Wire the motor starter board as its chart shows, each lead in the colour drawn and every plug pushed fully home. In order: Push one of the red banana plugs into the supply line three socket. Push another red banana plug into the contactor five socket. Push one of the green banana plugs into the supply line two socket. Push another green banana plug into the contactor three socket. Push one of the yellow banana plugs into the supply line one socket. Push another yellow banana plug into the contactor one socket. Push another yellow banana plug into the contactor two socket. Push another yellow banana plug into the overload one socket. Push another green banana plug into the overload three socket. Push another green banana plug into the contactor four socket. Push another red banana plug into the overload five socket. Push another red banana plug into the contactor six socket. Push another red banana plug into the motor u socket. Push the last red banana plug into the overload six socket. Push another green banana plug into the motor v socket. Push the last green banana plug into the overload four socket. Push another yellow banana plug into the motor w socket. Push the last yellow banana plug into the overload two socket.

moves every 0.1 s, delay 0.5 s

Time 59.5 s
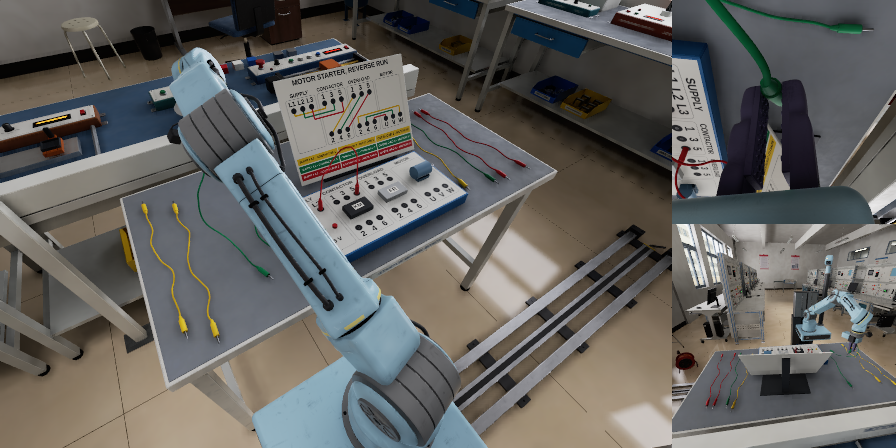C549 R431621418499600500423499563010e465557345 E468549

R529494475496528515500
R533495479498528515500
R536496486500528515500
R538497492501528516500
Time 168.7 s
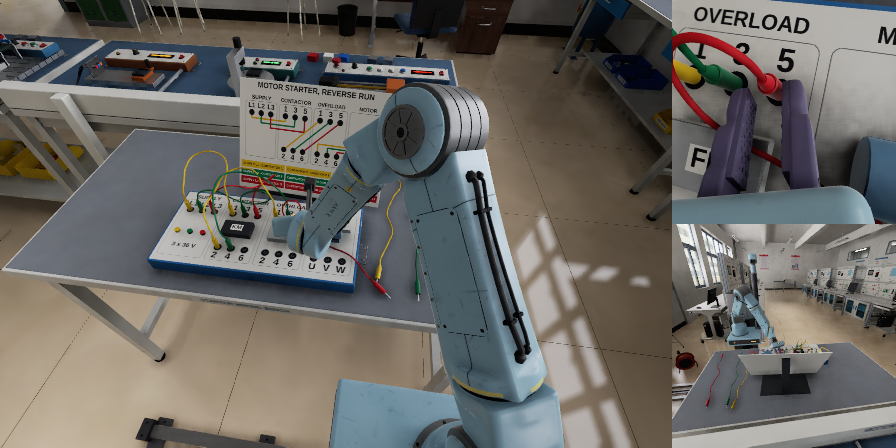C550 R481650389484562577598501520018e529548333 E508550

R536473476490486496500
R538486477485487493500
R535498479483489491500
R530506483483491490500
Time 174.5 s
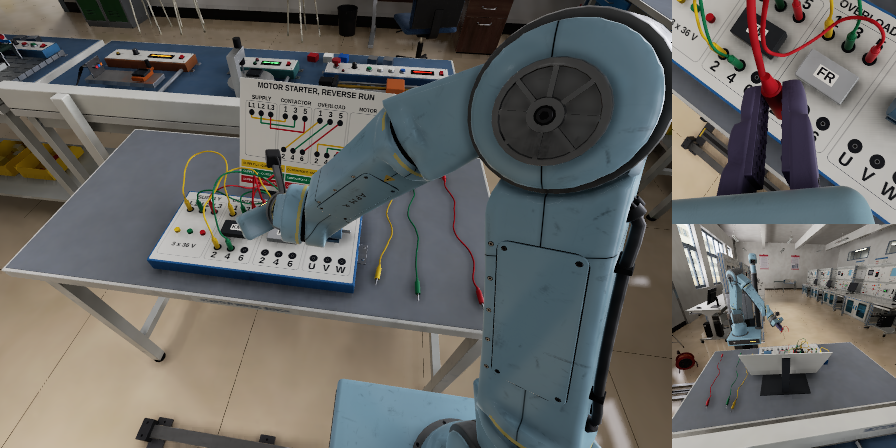C550 R468613364454560565582500558010e537524304 E508550

R500539500e504551541
R500529500e507539529
R499515499e505522516
R500506500
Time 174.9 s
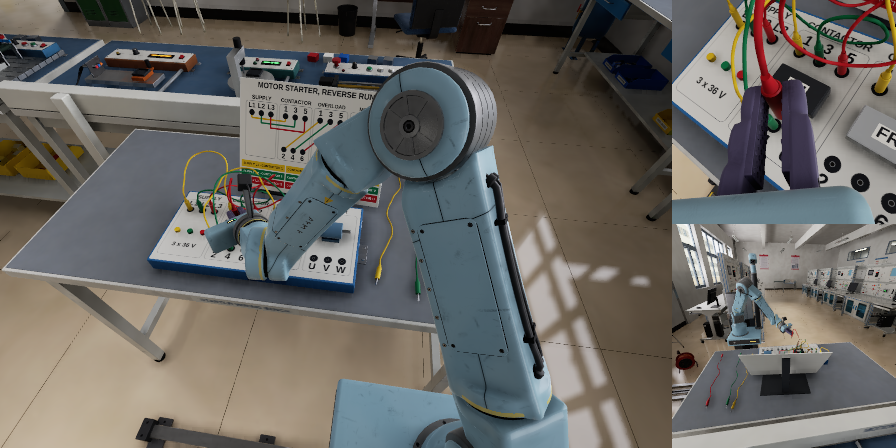C550 R448624369450534580585500553010e522542324 E508550

hold
hold
R500504499
R500507498501500500500e503513508
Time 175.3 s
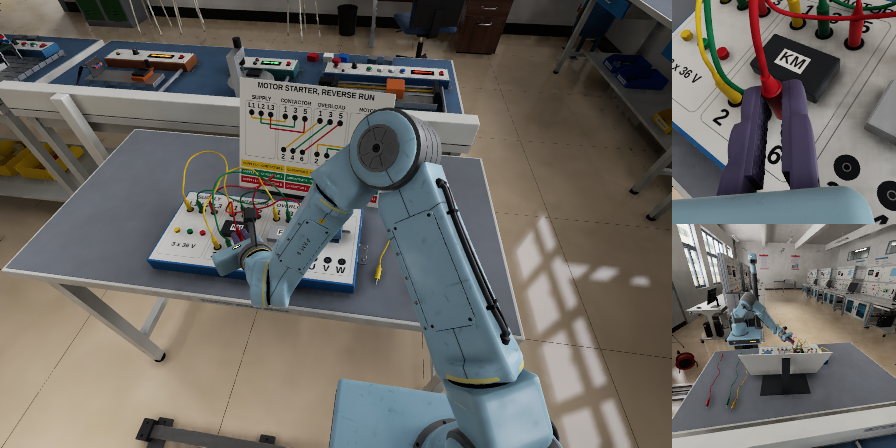C550 R446640369450529582585500552010e521563341 E508550

R500507499e506516510
R501505501e506513508
R500504500e505511507
R500505500e506512508
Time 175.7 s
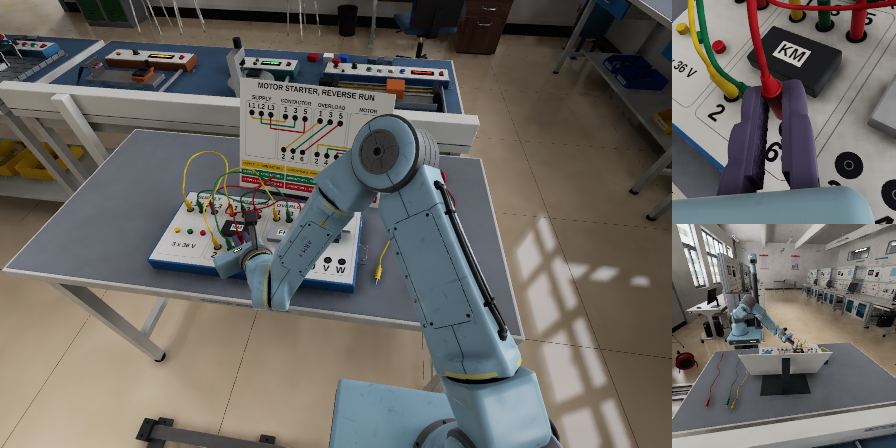C550 R446643369450529582585500552010e521565342 E508550

R500506500e506513508
R501506500499500500500e507511507
R501504500493500496500e512505505
R501504500487500491500e514494501
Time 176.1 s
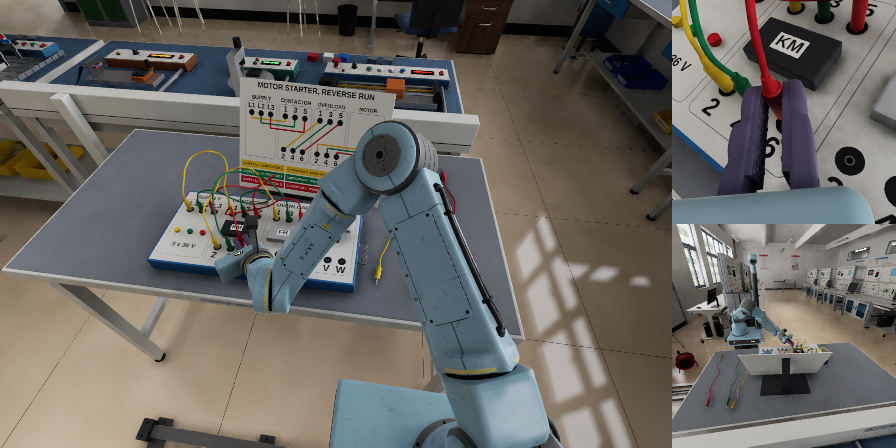C550 R446645369450528582585499552010e523570346 E508550

R501504499483500489500
R501503498483500489500
R502502498483500489500
R502502498483499489500e499473486
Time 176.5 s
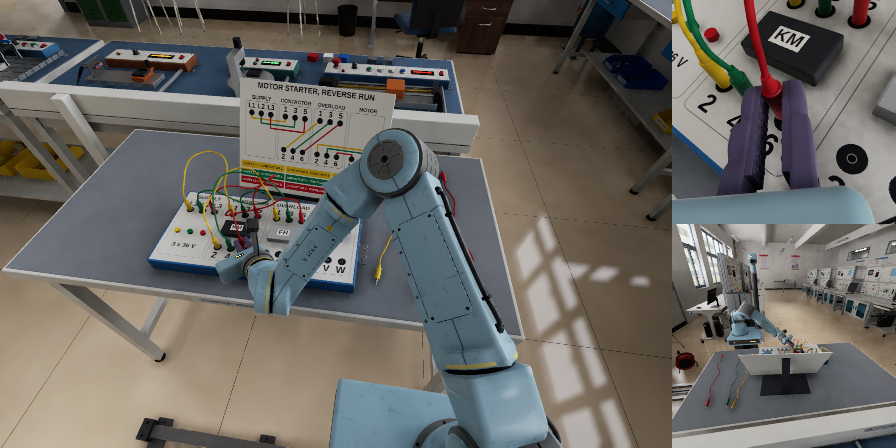C550 R446647369450528582585500552010e525576349 E508550

R502502498483500490500
R501501498485500491500
R501501498496500498500
R501500499508500505500
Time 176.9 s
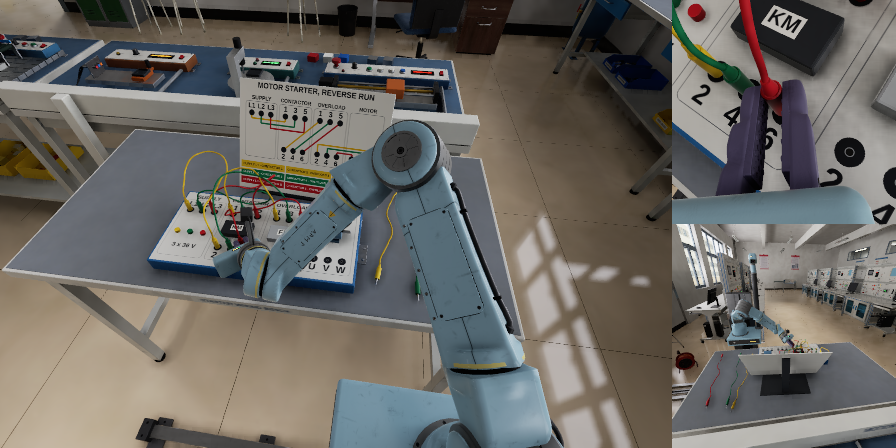C550 R446648369455550574585499552010e529570348 E508550

R500500499508500505500
hold
hold
R499501501500500499500
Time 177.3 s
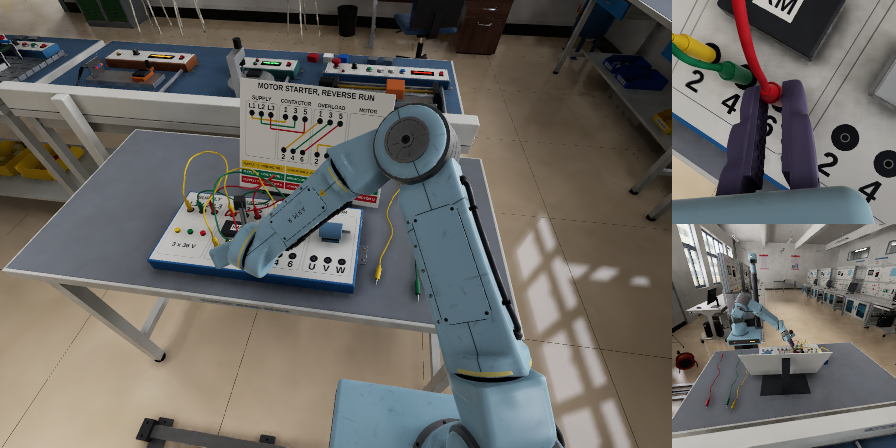C550 R446649369464572560585499553010e528561342 E508550

R500503501499500499500
R500507500499500499500
R500511500
R500512500
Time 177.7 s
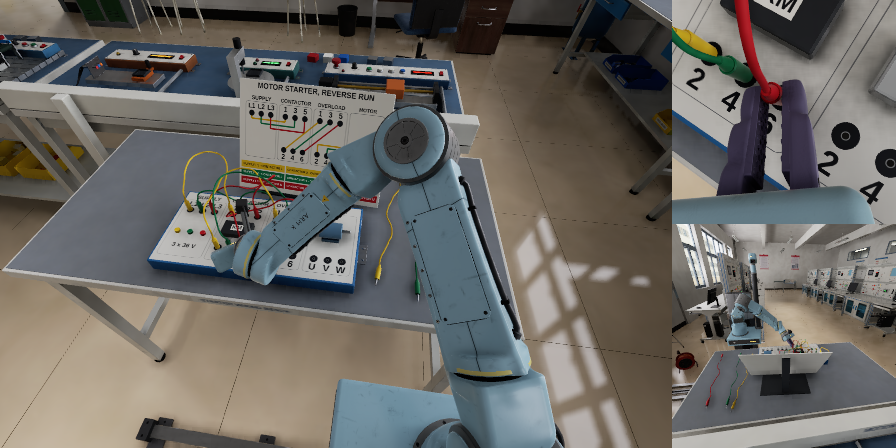C550 R447649368460565565585500553010e528563343 E508550

R500511501
R500504500
R500502500
R500503500
